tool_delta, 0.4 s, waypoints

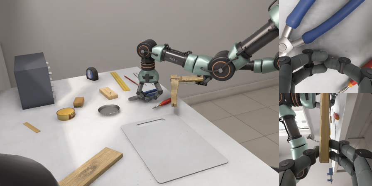R 258 485 1295, -59 -1 -81, 0 100 -1, 9, tips 0 -14 145, 12 12 146, -12 11 146. L 16 534 1181, 0 100 0, 98 0 -19, 0, tips 0 7 129, 12 -4 130, -12 -4 130. Camera 1302, -2 39 92, 100 6 0

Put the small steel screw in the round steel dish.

R500500500500500500491t500525486i500482492m500483493 L498500499500501493504t500505501i500493501m500493501
